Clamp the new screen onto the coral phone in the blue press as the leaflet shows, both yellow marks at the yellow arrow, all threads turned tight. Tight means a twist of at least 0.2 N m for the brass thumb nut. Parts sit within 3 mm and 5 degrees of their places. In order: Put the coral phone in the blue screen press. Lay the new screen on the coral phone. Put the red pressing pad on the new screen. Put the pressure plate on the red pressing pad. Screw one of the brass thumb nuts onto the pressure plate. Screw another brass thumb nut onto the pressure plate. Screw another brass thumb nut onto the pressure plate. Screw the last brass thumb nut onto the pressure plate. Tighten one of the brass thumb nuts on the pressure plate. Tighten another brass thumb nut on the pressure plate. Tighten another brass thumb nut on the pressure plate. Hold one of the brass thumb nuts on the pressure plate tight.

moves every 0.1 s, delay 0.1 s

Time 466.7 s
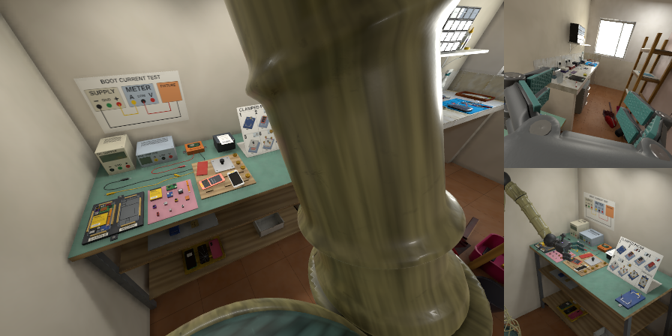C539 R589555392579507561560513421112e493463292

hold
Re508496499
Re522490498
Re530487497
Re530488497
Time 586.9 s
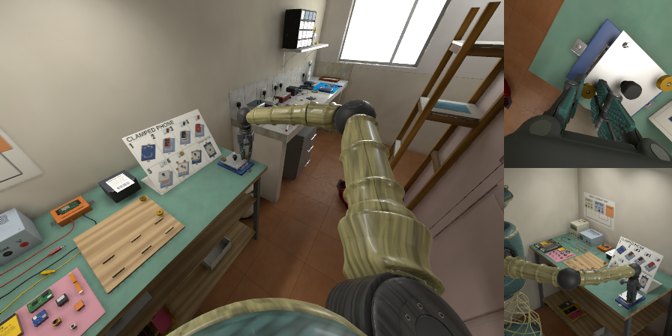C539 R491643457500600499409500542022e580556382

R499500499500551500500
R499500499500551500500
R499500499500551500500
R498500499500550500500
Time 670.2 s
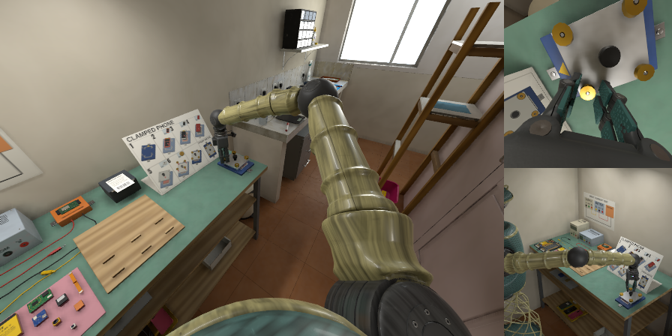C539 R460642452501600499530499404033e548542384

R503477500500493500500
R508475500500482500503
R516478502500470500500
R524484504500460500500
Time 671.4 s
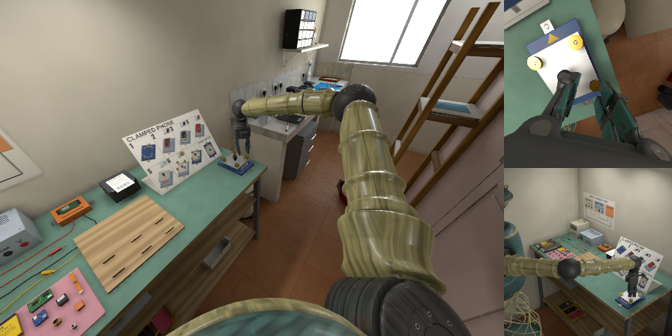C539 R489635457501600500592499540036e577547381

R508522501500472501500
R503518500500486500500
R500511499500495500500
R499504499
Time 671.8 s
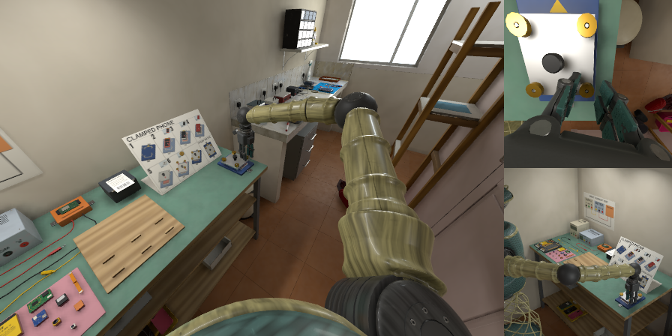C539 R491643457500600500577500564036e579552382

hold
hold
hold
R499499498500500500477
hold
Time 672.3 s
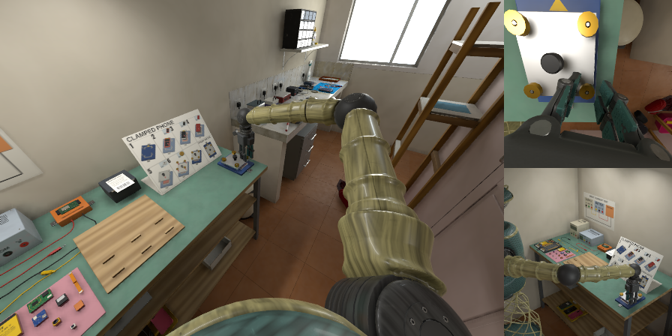C539 R491644457500600500577500564034e579552382

hold
hold
R500500499500502500500
R500500499501508500500
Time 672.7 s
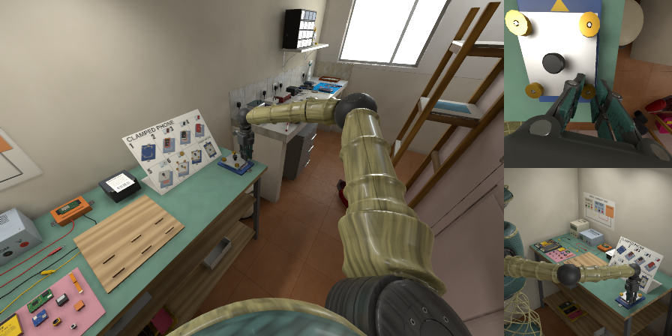C539 R491643457500600500578500563022e579552382

R500500499500516499500
R500500499500524499500
R500500499500529500500
R500500499500531500500
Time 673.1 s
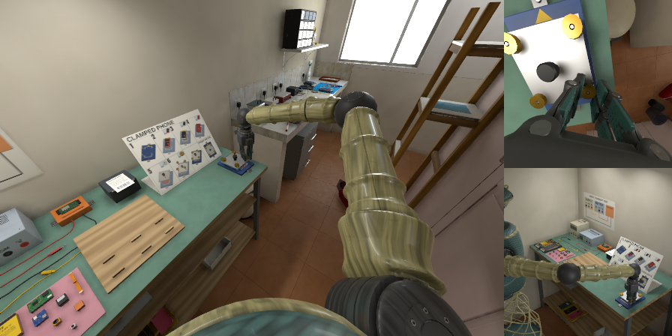C539 R491643457500600500594500534022e578550382

R500500499500532500500
R500500499500532500500e499498500
R500500499500533500500
R500500499500533500500
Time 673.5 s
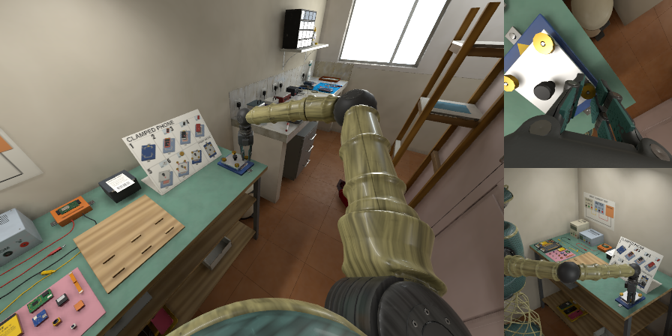C539 R491644457500600500599500486022e577549382

R500500499500532500500
R500500499500532500500
R500500499500533499500
R500500499500533499500
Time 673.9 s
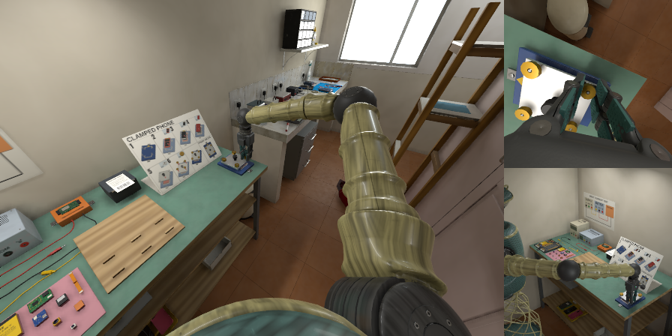C539 R491644457500600500578500437022e576547381

R500500499500533500500
R500500499500533500500
R500499499499533500500
R500499499499528500500
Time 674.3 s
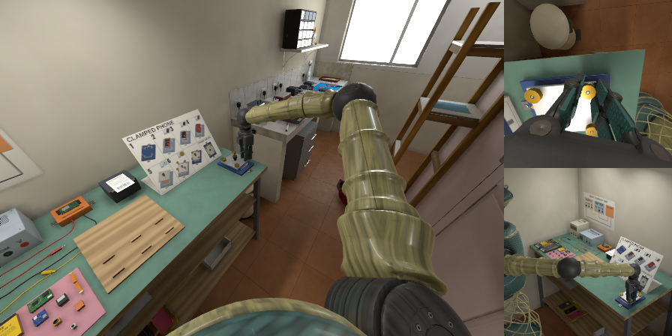C539 R491644457500600500545500411022e574544381

R500499499500522499500
R500499499500513499500
hold
hold
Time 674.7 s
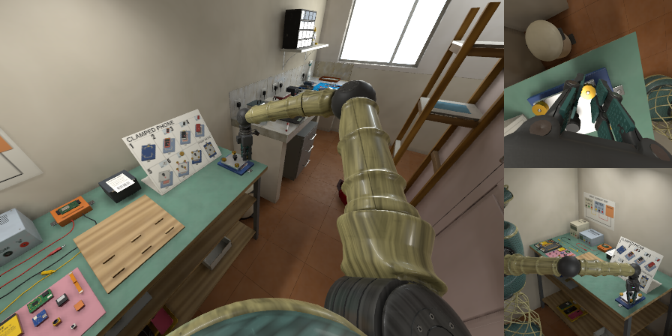C539 R491644457500600500528500404022e574543381

R500499499500502500511
hold
hold
R500499499
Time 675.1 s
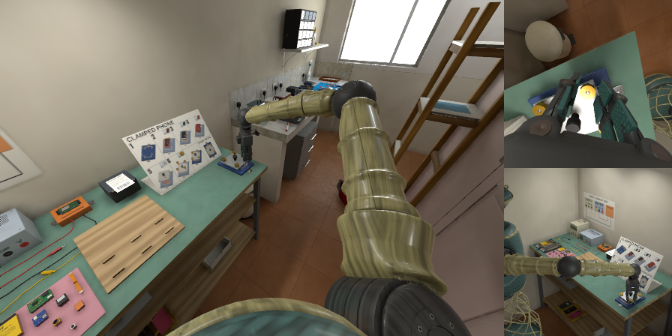C539 R491644457500600500526500403033e574543381

R500498500
R500492500
R499485500
R495484502500496500500
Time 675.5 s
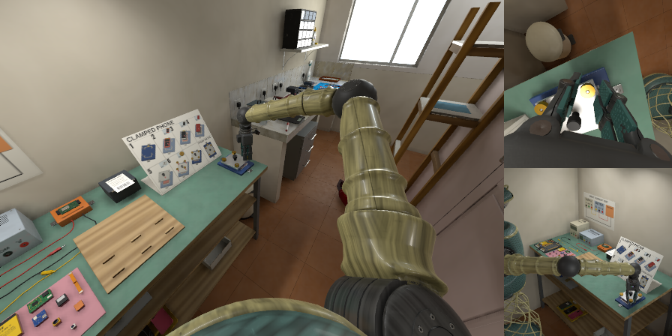C539 R491641457500600500526500403033e574542380

R491486505500490500500
R487491508500479499500
R483495511500468499500
R479498514500460500500
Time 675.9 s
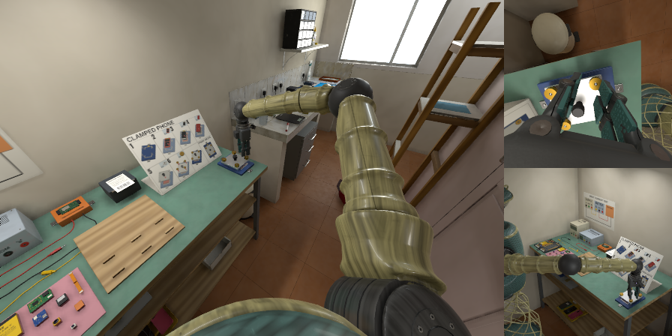C539 R486636461501600500554500416033e569543382

R476499515500455500500
R476502515500454500500
R478505515500456500500
R483509512500462500500
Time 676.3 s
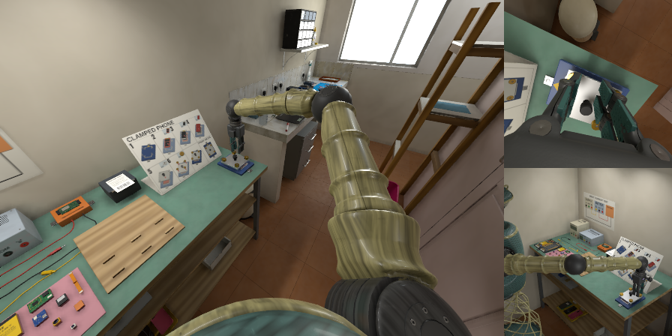C539 R475638469501600500597499476033e557549385

R487511508500470500500
R493513504501482500500
R496512501501493501500
R499507500
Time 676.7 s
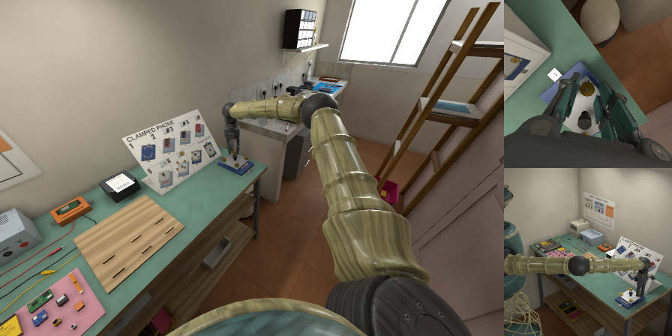C539 R472643470501600500600499499033e553554387

R500501500500499500500
hold
hold
R500500499
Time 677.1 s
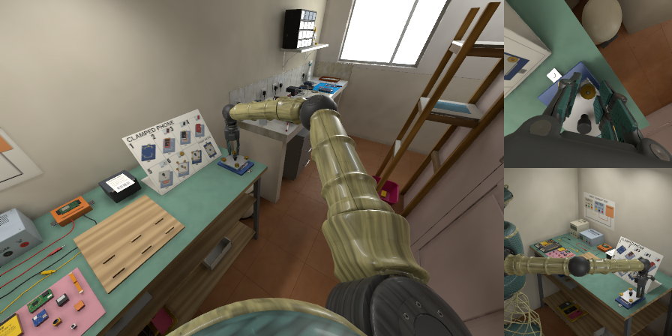C539 R472643471501600500600499500033e553555387

R501500498500501500480
hold
hold
hold
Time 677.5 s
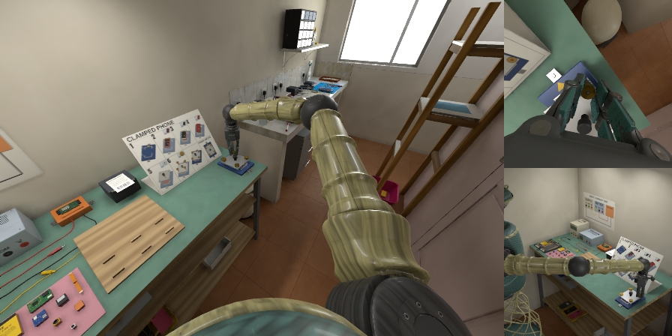C539 R473644470500600500600500500022e553554387

R500499498500501500500
R500499498500507500500
R500499498500515500500
R500499498500522499500
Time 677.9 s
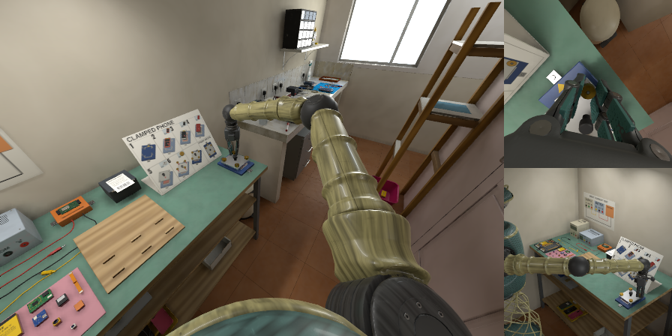C539 R472644470500600500599500484022e553554387

R500499498500527499500
R500499498500529499500
R501499498500529499500
R501499498500530499500
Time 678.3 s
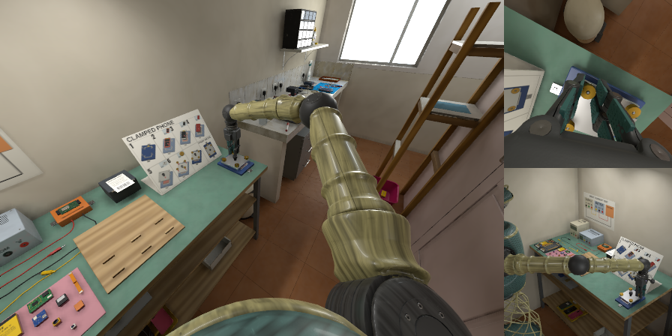C539 R472644470500600500586500448022e552552386

R501499498500530499500
R501499498500530499500
R501499498500529499500
R500499498500529499500
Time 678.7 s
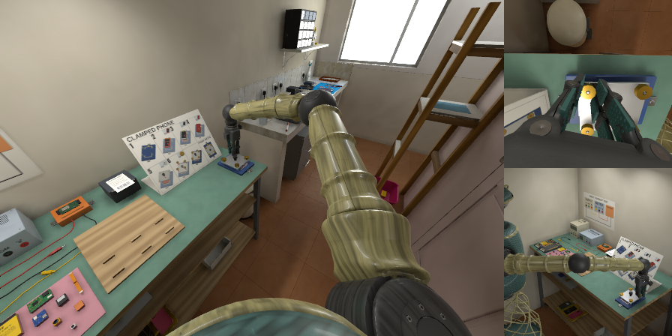C539 R472644470500600500555500416022e550550386

R500499498500529499500e498498499
R500499498500525499500
R501499498500519499500
R501499498500511500500
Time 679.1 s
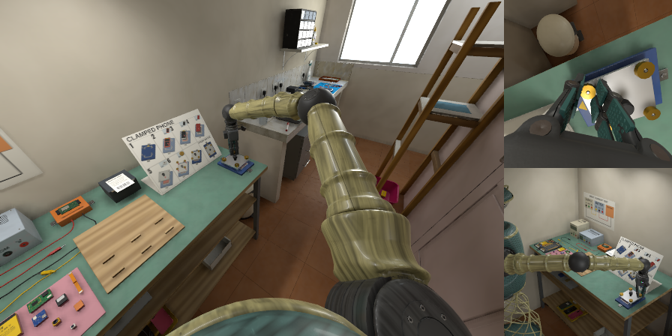C539 R472643470501600500520500402022e550549386

hold
hold
hold
hold
R501499498499503499500
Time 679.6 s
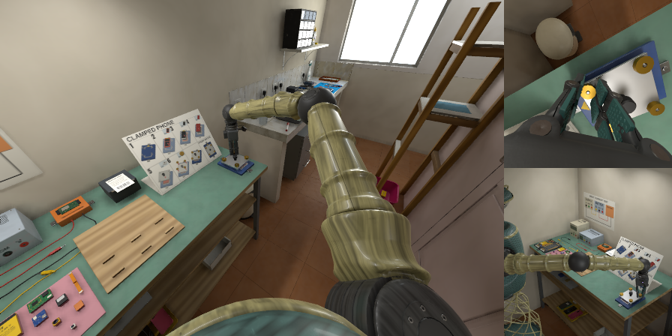C539 R472643470500600500518500402022e550549386

R501499498499506499500
R501499498500507499500
R501499498500507499500
hold
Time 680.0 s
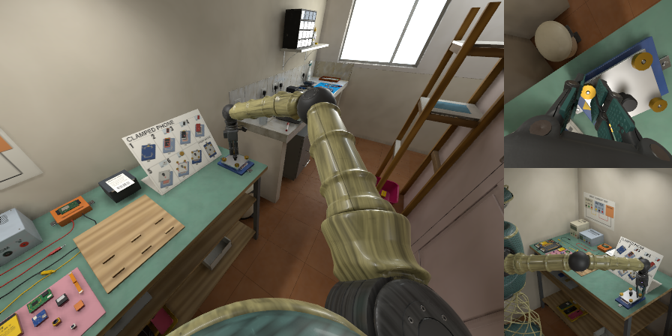C539 R472643470501600500510500400022e549549386

hold
R501499498500507500500
R501499498500512500500
R501499498499514499500
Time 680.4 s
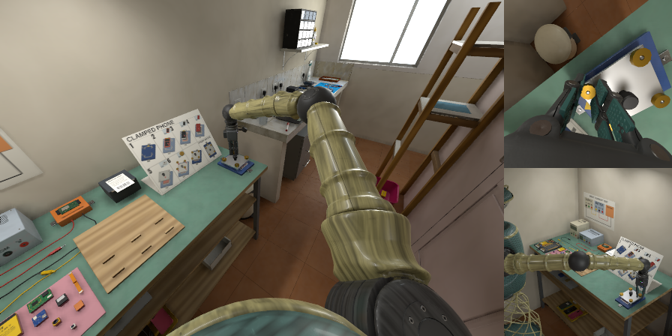C539 R472643470500600500501500400022e549548386

R501499498499513499500
R501499498500509500500
hold
hold
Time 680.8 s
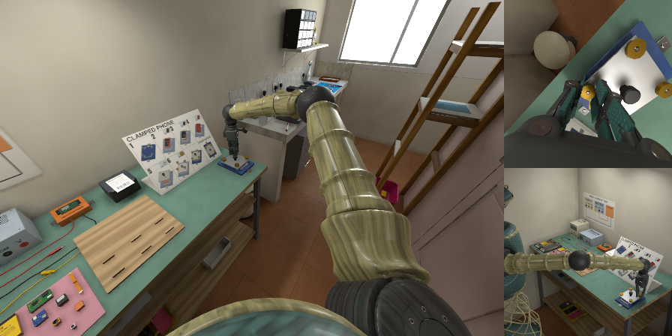C539 R472643470500600500489500401022e549548385

R501499498500506499500
R501499498500512499500
R500499498499514500500
R501499498499514500500
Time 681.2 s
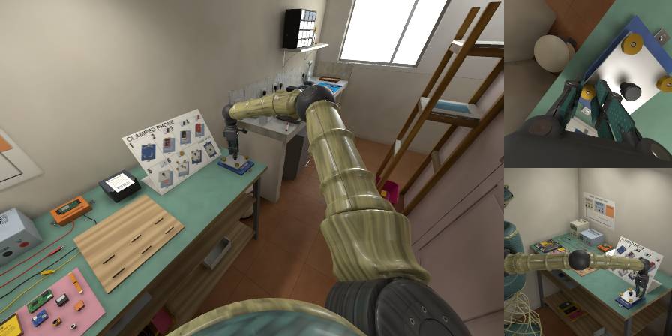C539 R472643470500600500476500403022e548547385

R501499498500509499500
hold
hold
R501499498500507500500
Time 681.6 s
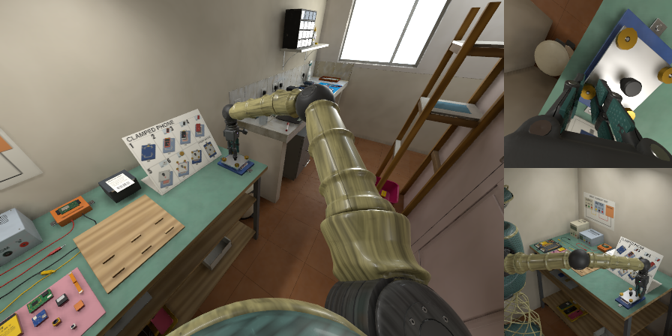C539 R472643470501600500469500405022e548547385

R501499498500512500500
R501499498499515499500
R500499498499514499500
R500499498500509499500
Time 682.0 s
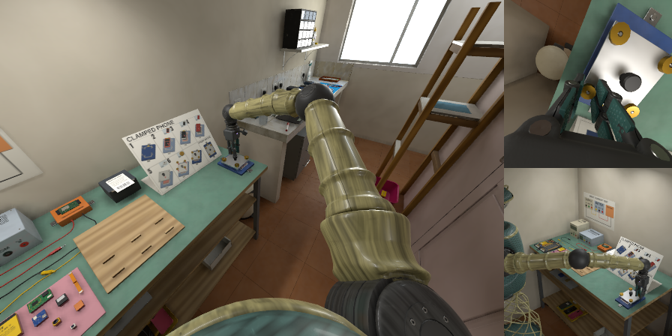C539 R472643470501600500453500412022e547546385

R501499498500505500500
hold
hold
R500499499500500500500
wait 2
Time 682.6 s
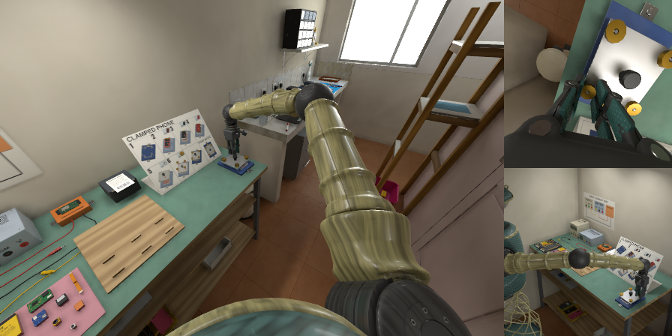C539 R472643470500600500452500412022e547546385

hold
R500499499500500500511
hold
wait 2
R499496499
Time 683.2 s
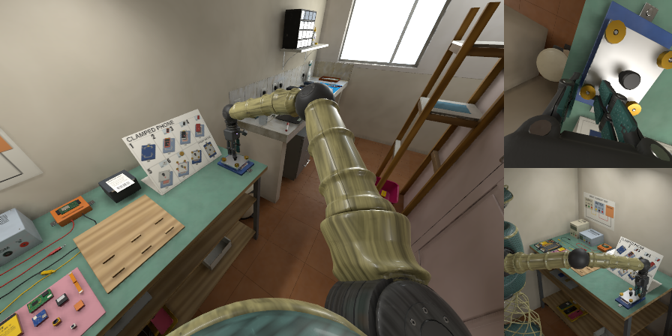C539 R472643470500600500452500412034e547546385

R500489499499502499500
R502482498500500499500
R505479495500493500500
R512480491500484500500
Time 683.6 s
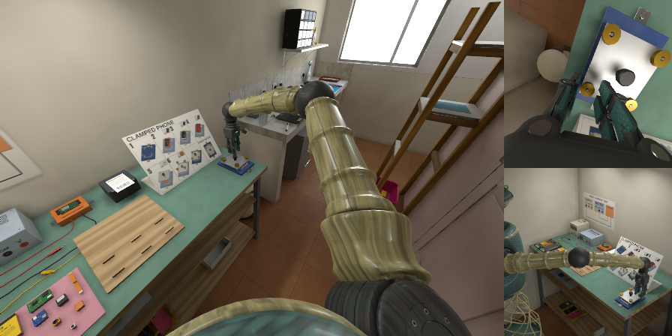C539 R473638470501600500453500412033e549542384

R521486485500473500500
R528494481500465500500
R531502479499461500500
R528509480499462500500
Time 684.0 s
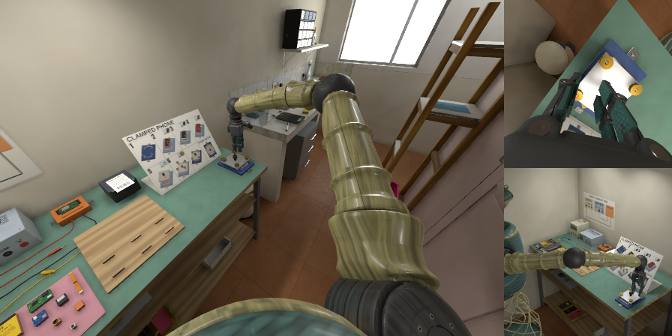C539 R485634462501600500503500400033e566539382

R520517485499467500500
R512521491499475500500
R505519496500487500500
R501512499500496500500
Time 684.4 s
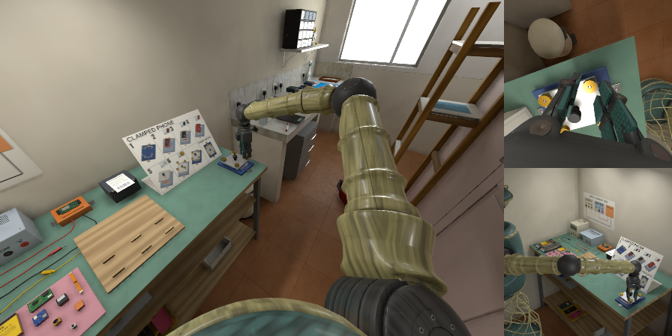C539 R491641457501600500539500408033e574543381

R500505499
R500501499
hold
hold
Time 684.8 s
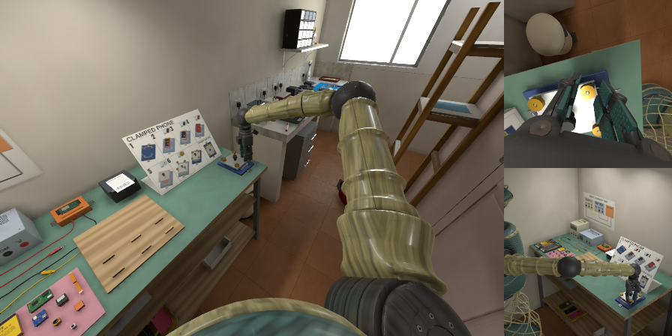C539 R491644457501600500540500409033e574544381

R499499500500500500480
hold
hold
hold
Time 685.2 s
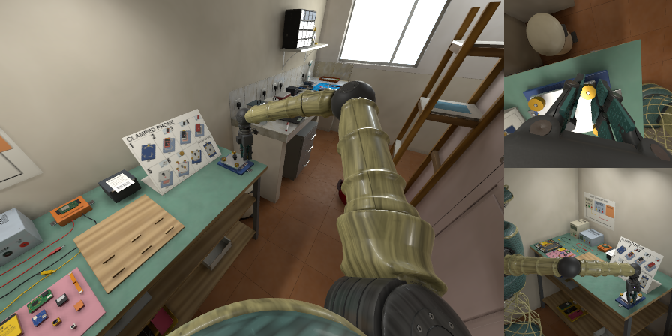C539 R491643457501600500541500409022e574544381

R500500499500502500500
R500500499500507500500
R500500499500511500500
R500500499500512500500
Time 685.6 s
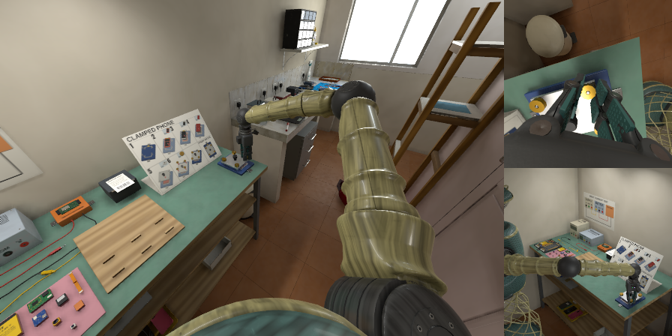C539 R491644457500600500531500405022e574543381

R500500499500511500500
hold
hold
R500500499500502499511
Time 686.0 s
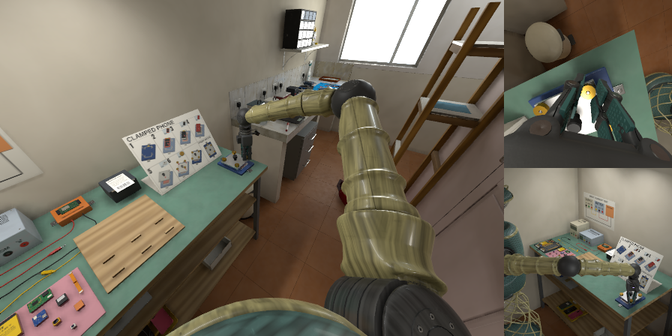C539 R491644457500600500524500403023e573543381

hold
hold
hold
R499498500
R499491500
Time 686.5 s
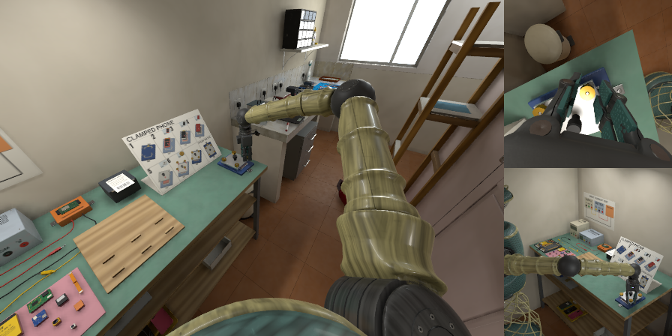C539 R491644457501600500523500403033e573542381

R499483499
R500472498501500501500
R501463497503500501537
R502462493508500502500
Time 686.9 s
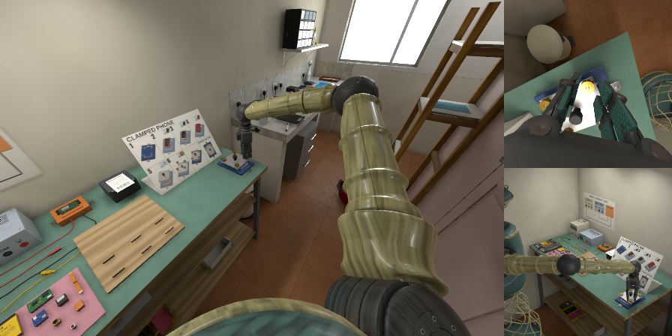C539 R492635457500600501523501403033e576537378

R502463487512500503500
R505466479515500504500e541481478
R508468472517500505500
R508472469517500505500
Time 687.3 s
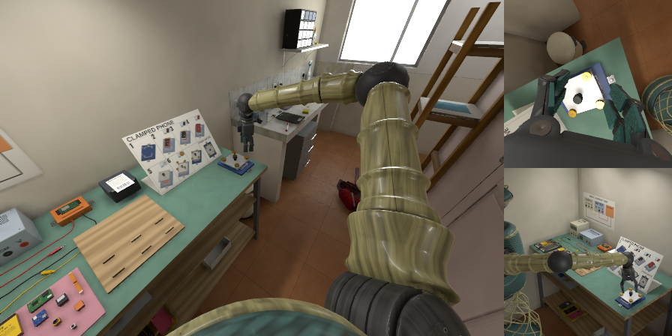C539 R493619450495598521522522405070e593528369

R508476470515500504500
R505482475511500503500
R504487482506499502500
R502493490503500500500
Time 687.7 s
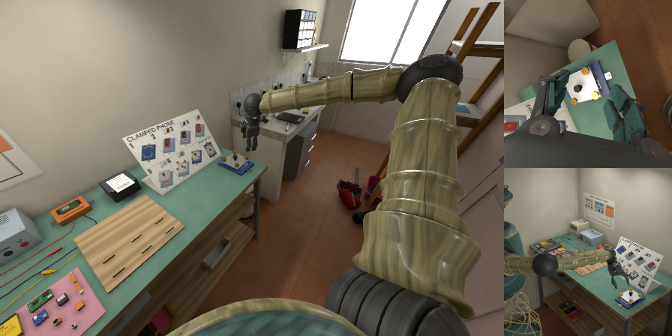C539 R497609437488590542521543412070e607526361

hold
R499500499
hold
hold
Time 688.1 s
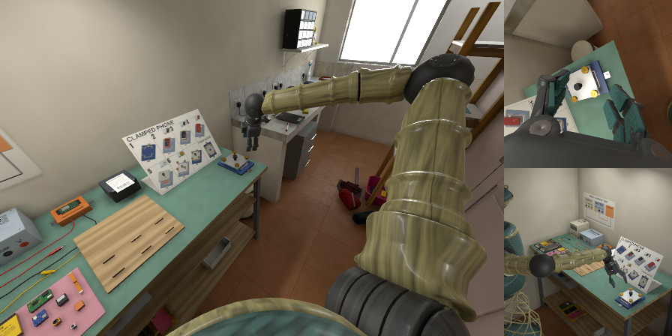C539 R497608436489590542521544412070e607525360

hold
R499499500
hold
hold
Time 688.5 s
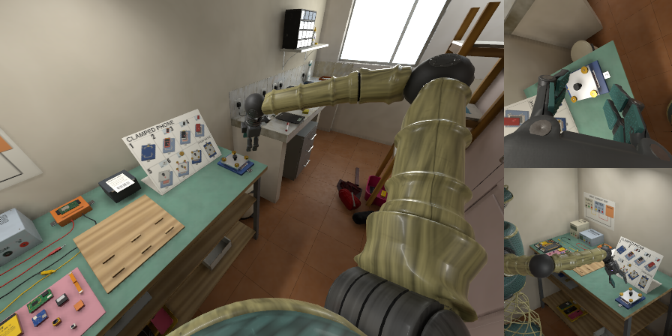C539 R497608436489590542521544412070e607525360

hold
hold
hold
hold
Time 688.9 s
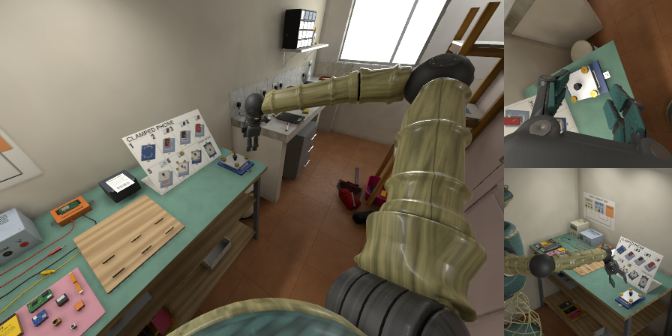C539 R497608436489590542521544412070e607525360

hold
hold
hold
hold
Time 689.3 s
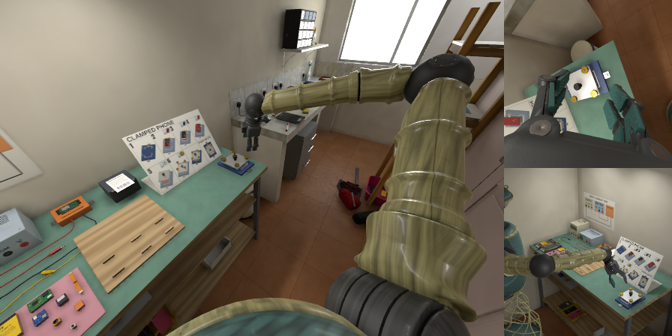C539 R497608436489590542521544412070e607525360

done
